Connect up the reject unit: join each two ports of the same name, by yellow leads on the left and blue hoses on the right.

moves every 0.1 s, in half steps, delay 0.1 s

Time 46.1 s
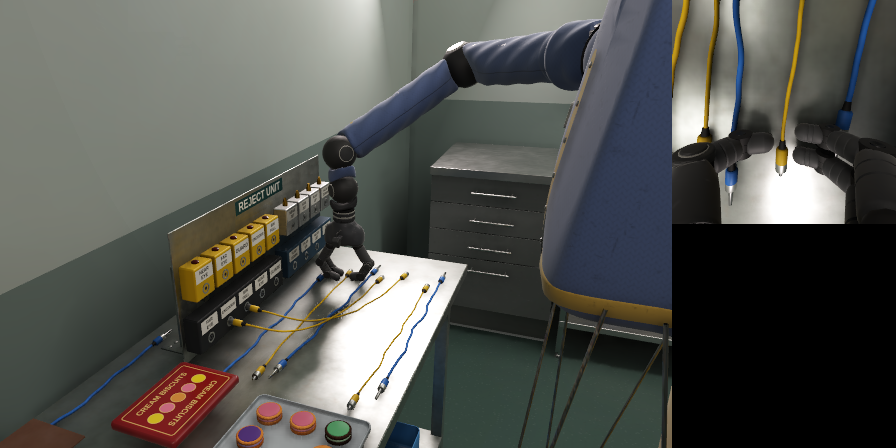C520 R507673608501600502407500536019t500478658i515520659m485520660e591533646

Rt500503501i500496501m500496501
Rt500503501i500496501m500496501
Ri500496501m500496500
Rt500503500i500496501m500495500
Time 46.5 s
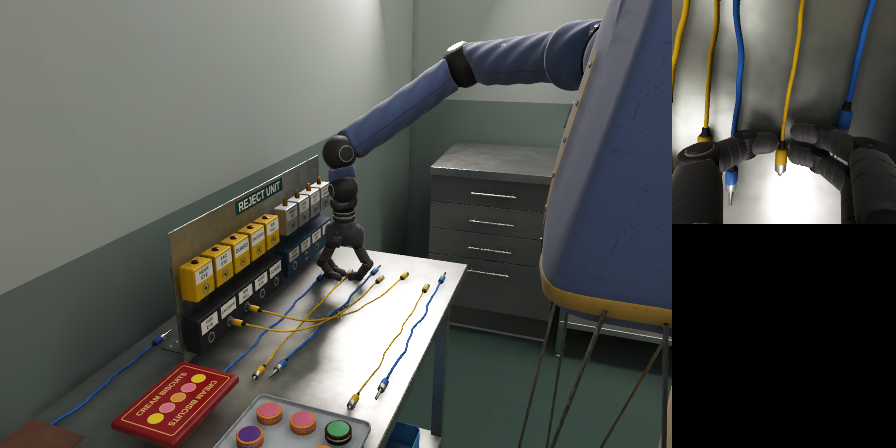C520 R507673608501600502407500536010t500483658i515515659m485515660e591533646

Rt500504500i500496501m500495500
Rt500499500i500496501m500501500
Ri500496501m500501500
Ri500496500
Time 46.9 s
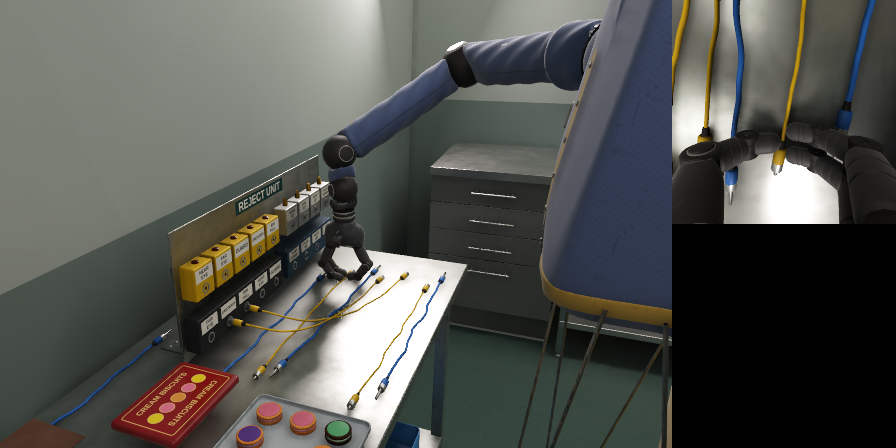C520 R507673608501600502407500536006t500484658i515511659m485513660e591533646

Ri500496500
Ri500496501
Ri500496501
Ri500496501
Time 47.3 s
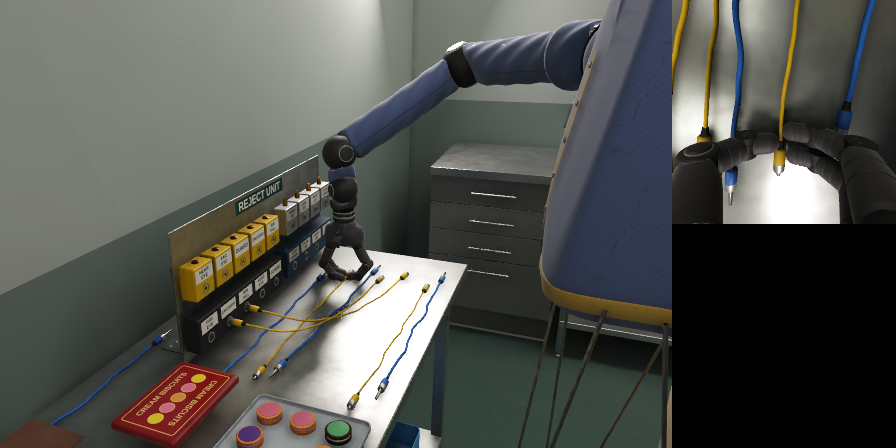C520 R507673608501600502407500536005t500483658i515507659m485513660e591533646

Rt500501500i500501500
Rt500504499i500500499m500498499
Rt500505498i500498499m500496499
R503500495t500505498
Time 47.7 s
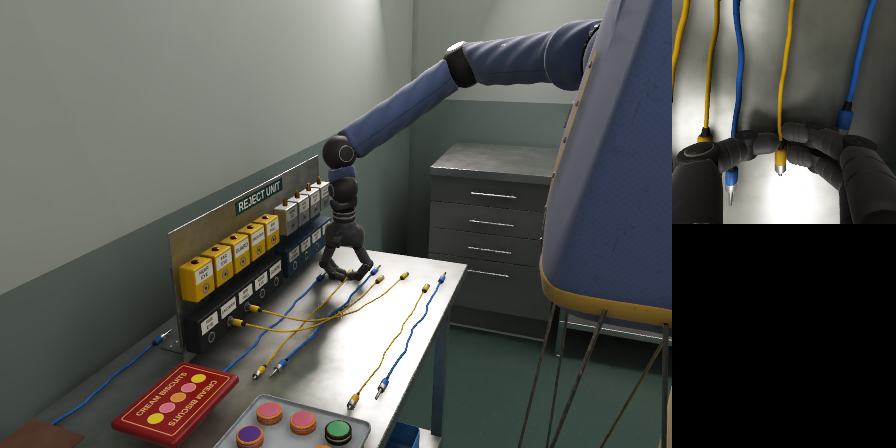C520 R507673608501600502407500536004t500483658i515506659m485513659e591533646

R502490498m500496499
R502476498t500505498
R502454498m500496498
R501436496i500496498
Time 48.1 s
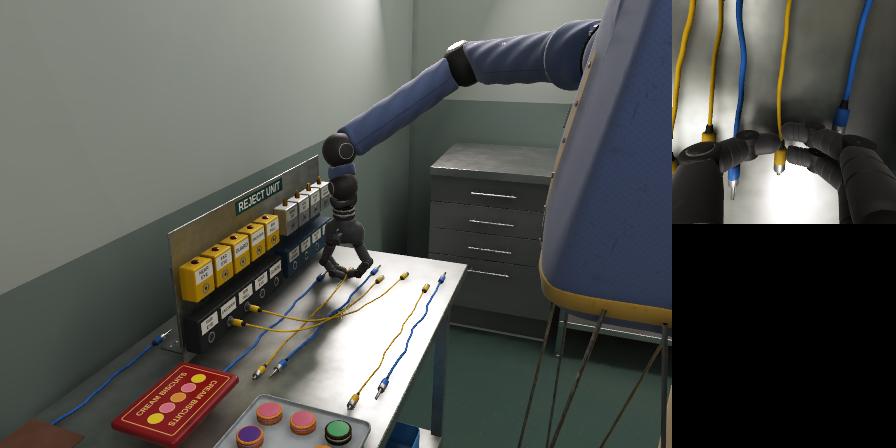C520 R507670608501600502407500536002t500485658i515506660m485513660e591532646

R501436496e509470505
R501450496
R500472498
hold
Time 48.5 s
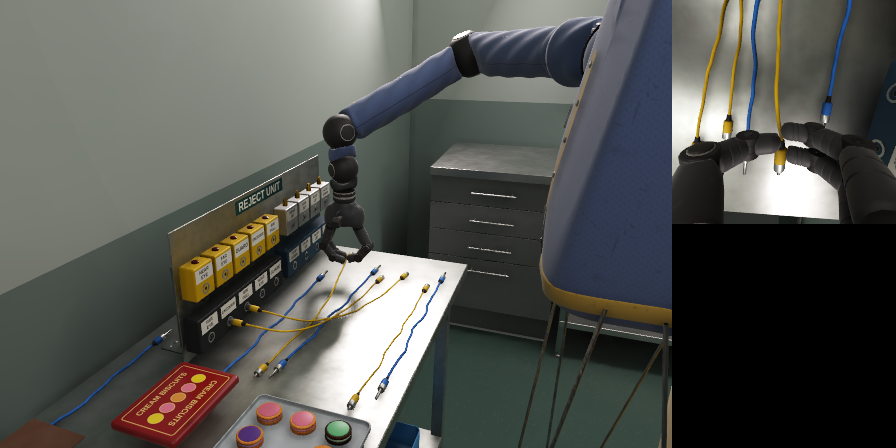C520 R507659608501600502407500536002t500485658i515505659m485513660e594526647

hold
R500496498
hold
R502496498
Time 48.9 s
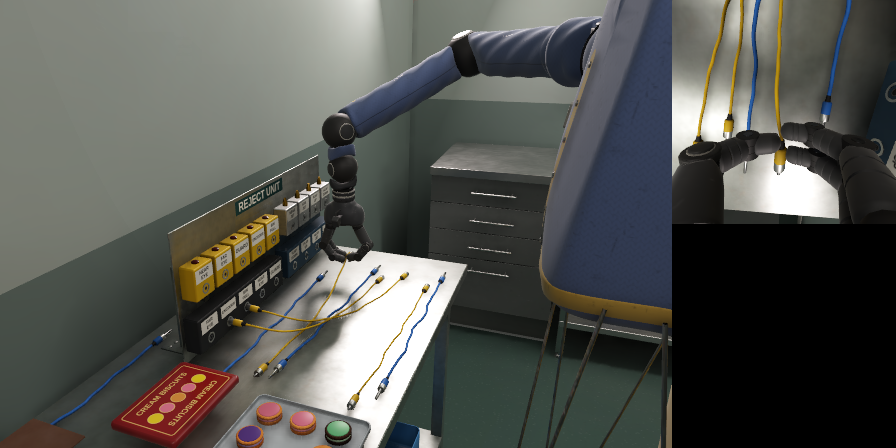C520 R507659608501600502407500536002t500485658i515505659m485513660e594526647

R504494499t500506498i500496498m500495498
R508480511t500507497i500495497m500494497
R514460528
R523434549i500494497m500493497
